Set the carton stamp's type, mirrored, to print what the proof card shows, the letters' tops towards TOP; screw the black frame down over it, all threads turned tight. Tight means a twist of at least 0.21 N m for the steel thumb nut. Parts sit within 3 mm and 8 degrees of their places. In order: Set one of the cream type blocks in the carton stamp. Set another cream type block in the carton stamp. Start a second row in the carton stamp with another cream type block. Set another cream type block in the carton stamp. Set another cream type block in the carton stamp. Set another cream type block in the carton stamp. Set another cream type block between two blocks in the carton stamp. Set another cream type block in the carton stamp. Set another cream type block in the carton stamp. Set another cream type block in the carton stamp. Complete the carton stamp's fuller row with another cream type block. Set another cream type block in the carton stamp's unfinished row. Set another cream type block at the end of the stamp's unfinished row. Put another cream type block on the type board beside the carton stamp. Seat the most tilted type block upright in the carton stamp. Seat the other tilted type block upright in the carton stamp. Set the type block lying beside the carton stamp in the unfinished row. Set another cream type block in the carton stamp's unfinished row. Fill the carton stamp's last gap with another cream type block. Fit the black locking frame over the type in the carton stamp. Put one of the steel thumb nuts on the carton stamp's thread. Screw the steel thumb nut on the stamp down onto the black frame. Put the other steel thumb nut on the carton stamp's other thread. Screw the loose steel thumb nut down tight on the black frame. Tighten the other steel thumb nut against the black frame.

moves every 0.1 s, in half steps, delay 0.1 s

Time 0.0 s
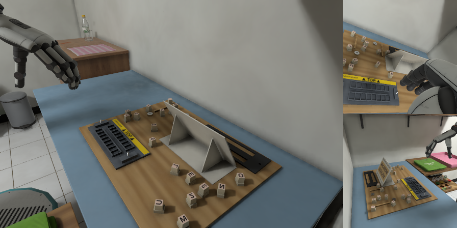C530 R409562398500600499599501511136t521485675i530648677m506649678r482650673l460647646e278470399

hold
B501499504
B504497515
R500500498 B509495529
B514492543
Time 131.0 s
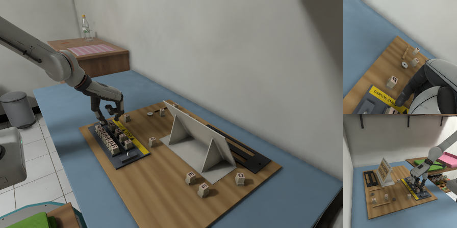C530 R442615434500600500581500559020t521537677i522596678m509561604r486557594l470555584e341492379

R582494554500506500500
R597500564500506500500
R597498564500506500500
R599496565501506498500
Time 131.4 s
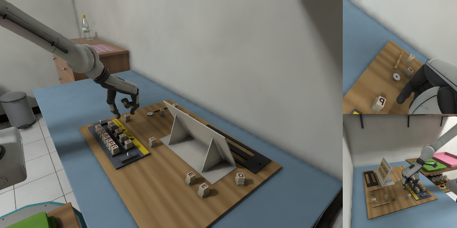C530 R460614446499600499583502555025t521534676i522599678m509562606r486557594l470555584e360494388

R598498567501506496500
R600498567501506496500
R599498565501506496500
R599498565501508496500
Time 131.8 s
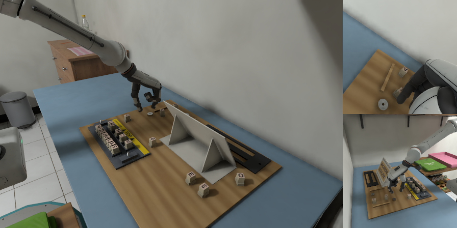C530 R482614461498600498586503551025t521534676i522599678m509562606r486557594l470555584e378503399

R599498565501508496500
R595498563502506494500
R587498558502506494500
R561508541
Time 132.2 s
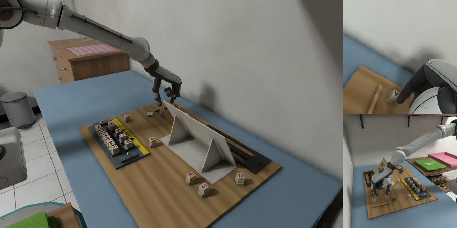C530 R503614475498600498588502547025t521534676i522599678m509562606r486557594l470555584e394517409

R532518521503502497500
R512512507
R504502500
hold
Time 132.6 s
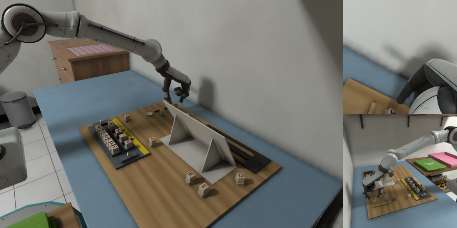C530 R510617480499600499589501545025t521534676i522599678m509562606r486557594l470555584e398521411

hold
R498510499501502498500t500504500i500497500
R497522501t500506500i500495500
R497526501500502500500
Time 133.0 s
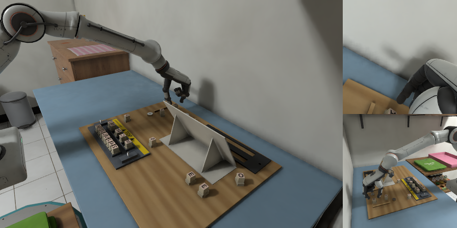C530 R510618479500600500589500545023t522536676i522598678m509562606r486557594l470555584e398522412

R498520499t500504500i500495500
R498512499t500503500i500495500
Rt500503500i500495500
Rt500504500i500495500
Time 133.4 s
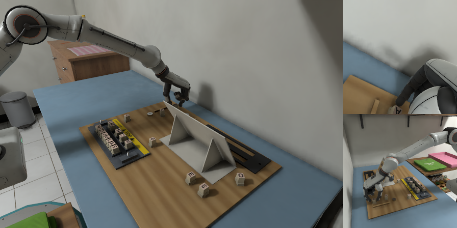C530 R510623480500600500590500544015t522541677i522592678m509562606r486557594l470555584e399523412

Ri500494500
Rt499504500i500494500
R498496499t499504500i500494500
R498492499t500504500i501494500
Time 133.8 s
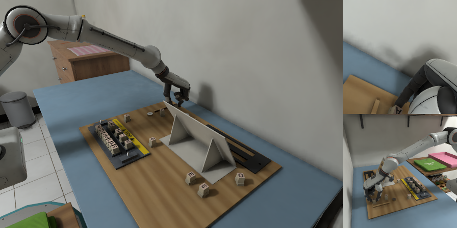C530 R510622480500600500590500544007t521545677i522586679m509562606r486557594l470555584e399523412

R499484497t501502499i501496499m499500499
R497466497500502500500t501507498i501492497m500500496r500500497l501501497
R494450493500508500500t501512496i501488495m500499495r500500496l501501496
R483442483500522500500m500500495r500500496
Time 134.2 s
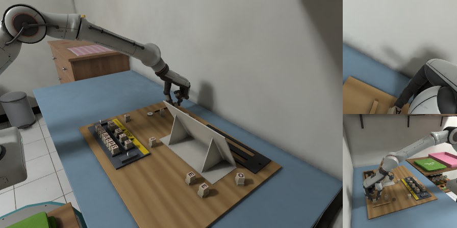C530 R510617479500600500590500543006t521545677i522583678m509562603r486557592l470556583e396520411

R471448469500538500500t501514496i502488496m500500495r500500496l501501496
R466466461498548499500t501513497m500500495r500500496
R465488458497554501500m500500496r500500496l501501497
R461500457497556501500m500500496r500501496l500501497
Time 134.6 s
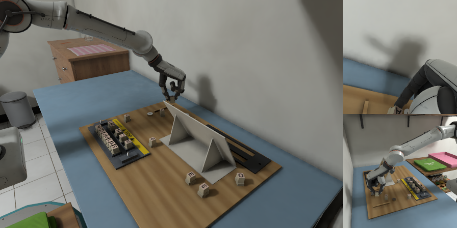C530 R504608473501600501599499514005t521546676i522583678m509562597r486557587l470557578e388512410

R459500452497562501500m500500496r500501496l500501497
R455498450497564501500
R456500448496564500500m500500496r499501496l500501497
R456500448495566502500
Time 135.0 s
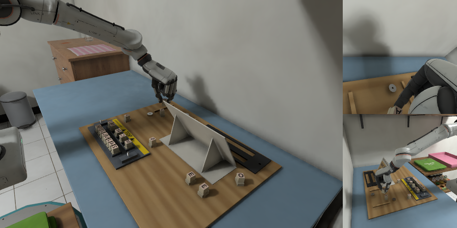C530 R495608462501600501595499468005t521546676i522583678m509562593r486558583l470558575e383509410

R456500448497566503500m500501497r499501497
R455500450497564503500m500502498r500502498l500501499
R455500450497564503500
R455500450497566503500
